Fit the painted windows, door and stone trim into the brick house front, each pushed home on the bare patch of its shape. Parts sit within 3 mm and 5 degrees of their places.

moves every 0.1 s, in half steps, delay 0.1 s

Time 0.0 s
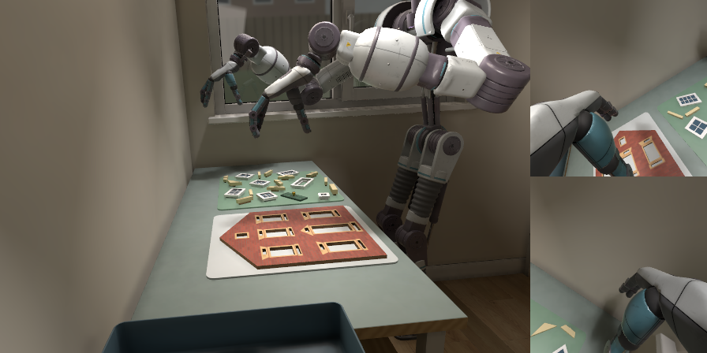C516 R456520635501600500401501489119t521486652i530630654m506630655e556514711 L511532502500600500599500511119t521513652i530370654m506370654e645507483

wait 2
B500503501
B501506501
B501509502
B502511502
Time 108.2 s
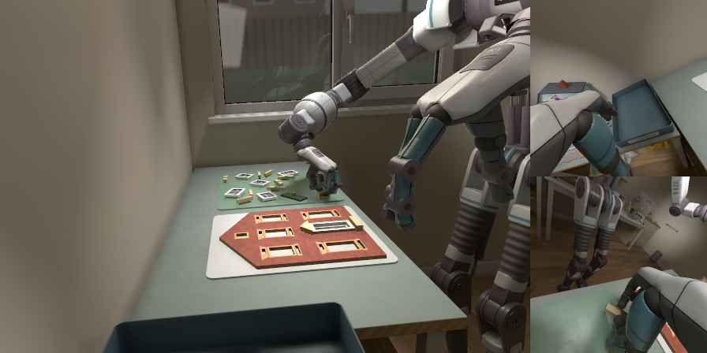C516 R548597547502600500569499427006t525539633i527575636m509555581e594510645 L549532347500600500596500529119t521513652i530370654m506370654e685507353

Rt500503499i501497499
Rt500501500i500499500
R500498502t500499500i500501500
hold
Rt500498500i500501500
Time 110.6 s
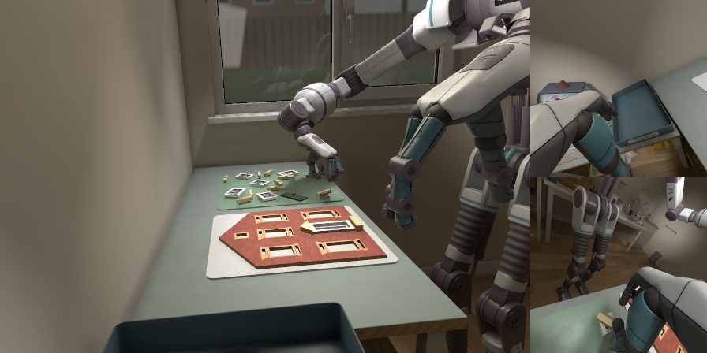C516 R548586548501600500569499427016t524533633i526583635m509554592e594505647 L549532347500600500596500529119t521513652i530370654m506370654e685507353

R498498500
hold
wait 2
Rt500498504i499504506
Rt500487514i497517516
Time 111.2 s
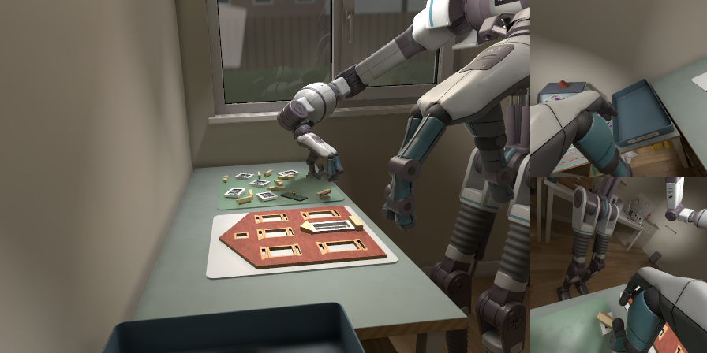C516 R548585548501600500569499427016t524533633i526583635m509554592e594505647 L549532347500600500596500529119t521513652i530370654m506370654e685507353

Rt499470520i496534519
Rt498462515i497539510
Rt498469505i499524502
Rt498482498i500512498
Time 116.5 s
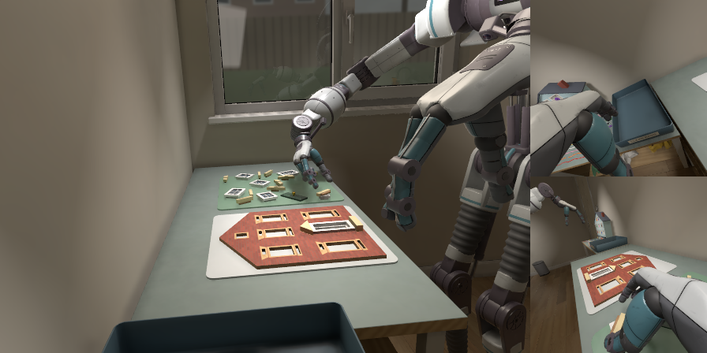C516 R546586550549575455433499425046t522513654i522603655m509554593e612497662 L549532347500600500596500529119t521513652i530370654m506370654e685507353

R501506504492522492500
R501510504495516495500
R502510502497510497500
R500508500
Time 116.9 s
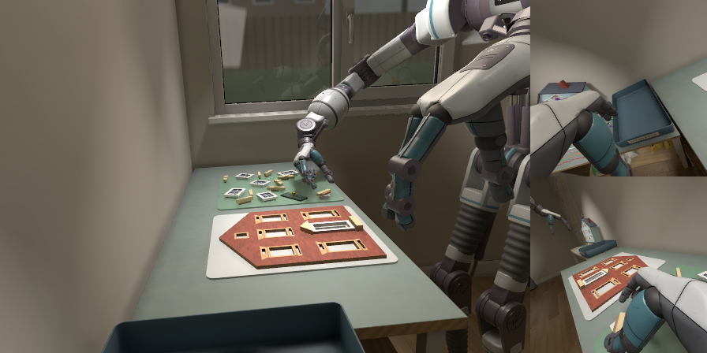C516 R546587550546571446425499434046t522513654i522603655m509554593e613496664 L549532347500600500596500529119t521513652i530370654m506370654e685507353

hold
hold
hold
hold
R500514500498498502500
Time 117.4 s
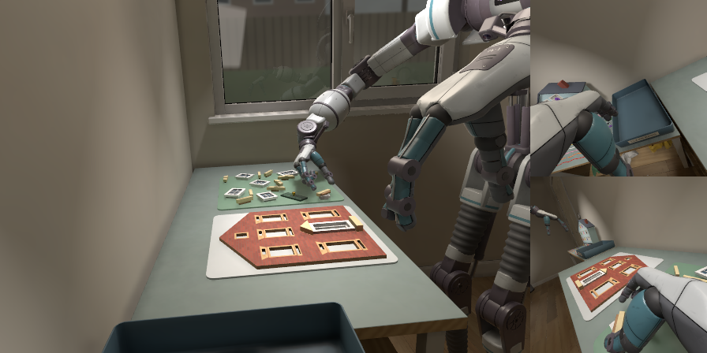C516 R546588550545570445423499436046t522513654i522603655m509554593e614496664 L549532347500600500596500529119t521513652i530370654m506370654e685507353

R502528500498496502500
R502534500500496500500
R500528500
R500520500
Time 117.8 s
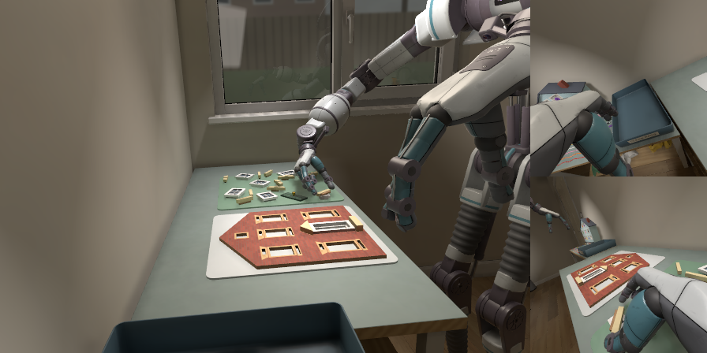C516 R546593550546570446425499434046t522513654i522603655m509554593e614500662 L549532347500600500596500529119t521513652i530370654m506370654e685507353

R502514500t500501500i500499500
R500508500t500505500i500495500
hold
R500502500i500495500
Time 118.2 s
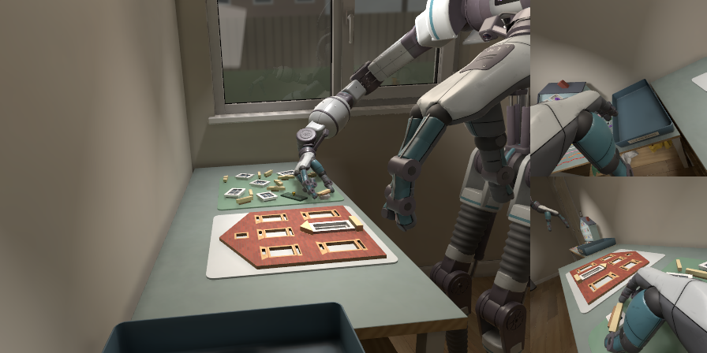C516 R546595550546570446425499434042t522515654i522601655m509554593e614503661 L549532347500600500596500529119t521513652i530370654m506370654e685507353

Rt500504500i500495500
Ri500495500
Rt499500500i500499500
Rt499504499i500496499m500500498
Rt500504499m500499496
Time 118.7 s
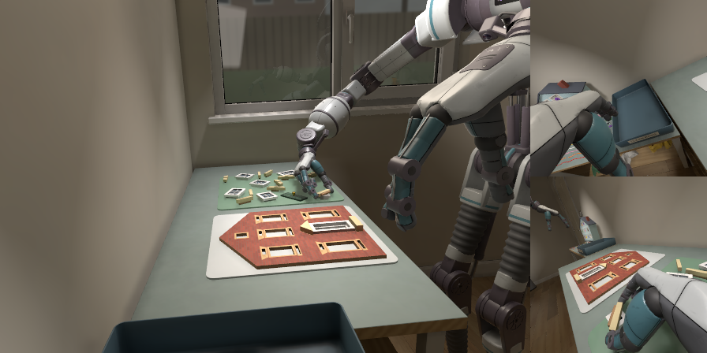C516 R546595550546570446425499434039t522517654i521597655m509554593e614503661 L549532347500600500596500529119t521513652i530370654m506370654e685507353

Rt500505500i500495500
Rm500500496
Rm500500496
Rm500500496
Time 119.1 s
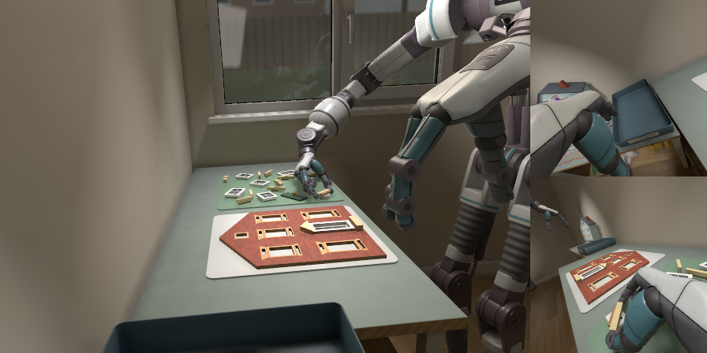C516 R546595550546570446425499434037t521518654i521596655m509554588e614503661 L549532347500600500596500529119t521513652i530370654m506370654e685507353

R500500500m500500497
R500494500
R500486502502500502500m500501498
R501470506512502510500
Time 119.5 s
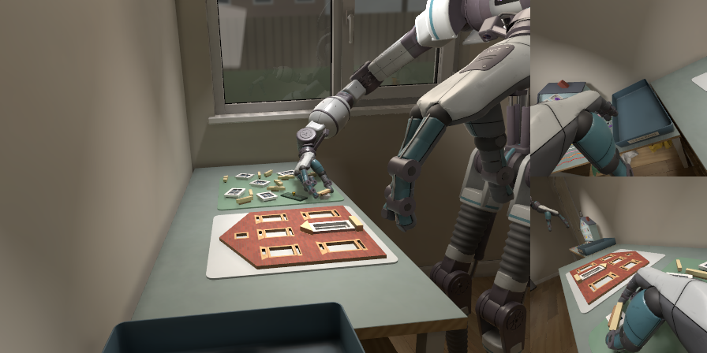C516 R546594550546570446425499434037t521518654i521596655m509554584e614502661 L549532347500600500596500529119t521513652i530370654m506370654e685507353

R504462509523504520500
R506464509528504525500
R508476508528504525500
R506486507523504521500
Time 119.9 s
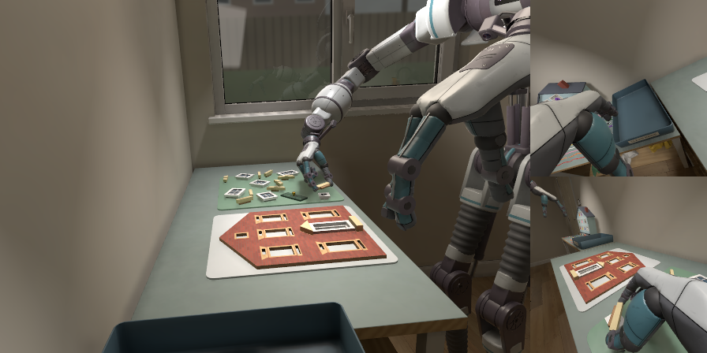C516 R547589552535583457423499436038t521518654i521596655m509555583e613489666 L549532347500600500596500529119t521513652i530370654m506370654e684507353

R506492507521502520500e488452509
R506498507520500516500
R506496507520500518500
R505496505522500518500e516502507
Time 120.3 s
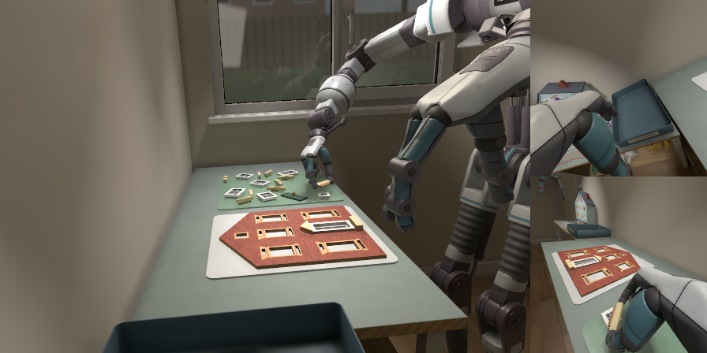C516 R547588555523593470423499437038t521518654i521596655m509555583e610479668 L549532347500600500596500529119t521513652i530370654m506370654e684508353

R506498507523502520500
R506500509525502521500e521518503
R506500509530502524500
R506500509532502526500
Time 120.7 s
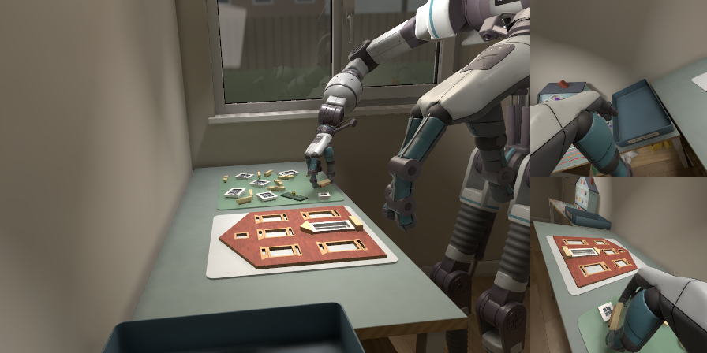C516 R548588557509599486422499437038t521518654i521596655m509555583e614480669 L549532347500600500596500529119t521513652i530370654m506370654e685507353

R506500507532502526500
R506500509532500526500
R506500509532500526500
R506502509532502526500
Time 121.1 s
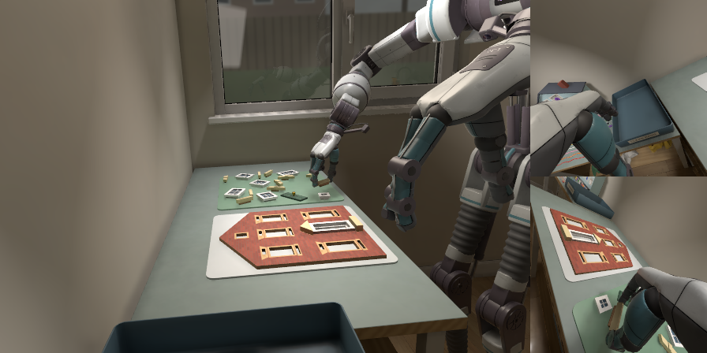C516 R548587560491599508422499438038t521518654i521596655m509555583e616486668 L549532347500600500596500529119t521513652i530370654m506370654e685507353

R506504509532502526500
R506504509532502526500
R508504508532502526500
R508506508534502523500
